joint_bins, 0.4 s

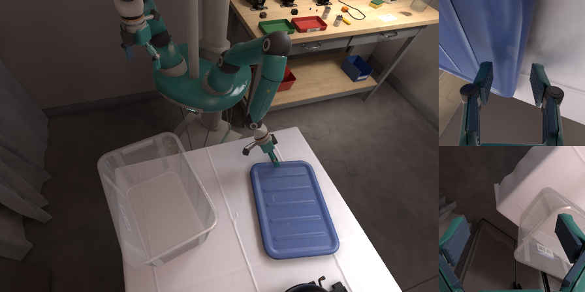R joints -44 39 46 -15 108 41, 437 40 429, 0 0 -100, 0 100 0, 96. L joints 43 26 129 -117 43 13, 307 563 35, 1 61 -79, -78 -49 -39, 45. Torso joints 502. Camera 932 544 934, -52 -22 -82, -46 89 6

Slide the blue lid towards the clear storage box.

128 129 126 128 129 128 255 128 129 127 129 128 127 0 128
